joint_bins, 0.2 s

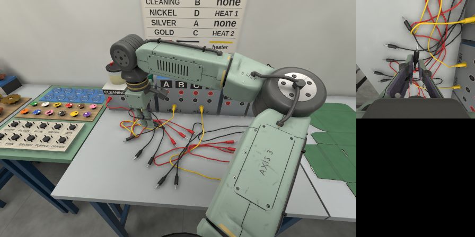R joints 38 111 -79 108 109 -95 -7, 663 137 907, 6 -6 -100, 98 -19 7, 11. Torso joints 563. Base. Camera 240 5 1300, 75 5 -66, 6 -100 0

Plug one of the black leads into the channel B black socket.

128 129 127 129 128 129 214 0 128 128 128 128
